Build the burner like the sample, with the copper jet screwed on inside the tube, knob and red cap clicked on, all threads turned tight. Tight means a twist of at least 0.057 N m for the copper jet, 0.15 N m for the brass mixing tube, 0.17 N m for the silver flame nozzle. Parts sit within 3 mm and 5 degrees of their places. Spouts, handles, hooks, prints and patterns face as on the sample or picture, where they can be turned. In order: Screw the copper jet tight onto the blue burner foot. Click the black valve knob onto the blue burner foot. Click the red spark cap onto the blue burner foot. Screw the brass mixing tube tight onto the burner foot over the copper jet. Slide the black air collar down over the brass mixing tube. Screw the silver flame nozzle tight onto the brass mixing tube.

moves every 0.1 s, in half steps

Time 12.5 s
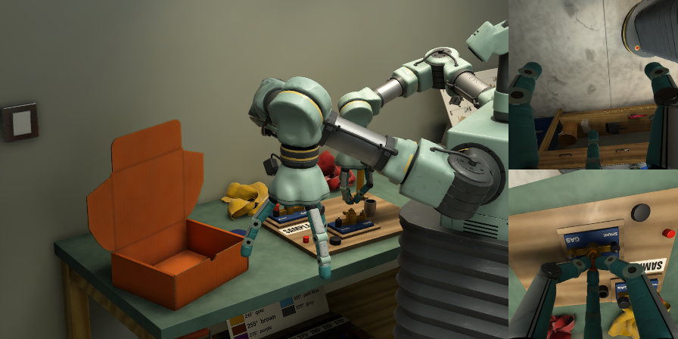C520 R570706766500600500400500508007t500488646i510505646m490506646e631626796 L522648561500600500554500584142t500582647i571459647m429459647e518606628

R503512500500494500500
R501514499500494500500
R501510499
R503508500
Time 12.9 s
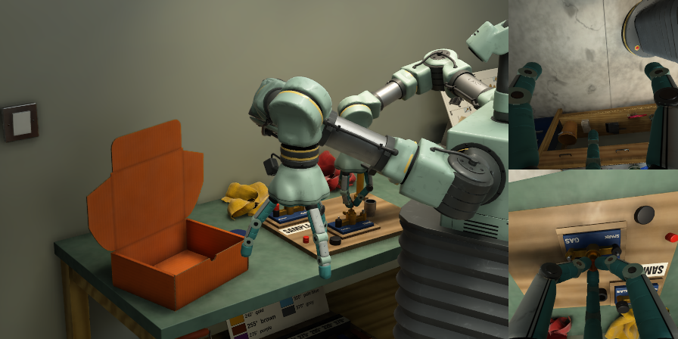C520 R570708766500600500400500505007t500488646i510505646m490506646e630627796 L522648561500600500554500584142t500582647i571459647m429459647e518606628

R503506500
R503506500500502500500
R503504500501512501500
R503502500501528501500
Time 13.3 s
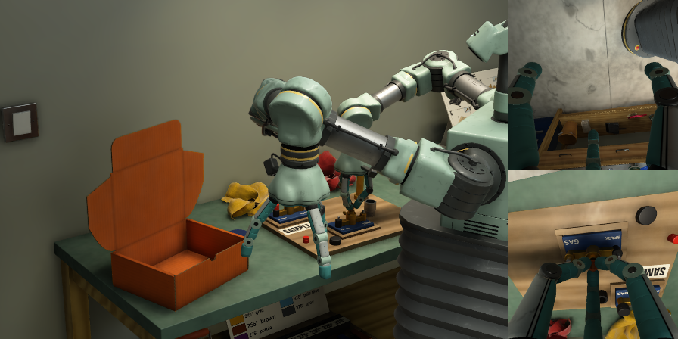C520 R570710766500600500400500506007t500488646i510505646m490506646e630628796 L522648561500600500554500584142t500582647i571459647m429459647e518606628

R503498500500566500500m513492492
R503498500500604500500
R503500500500630500500
R503500500500636500500e500518503
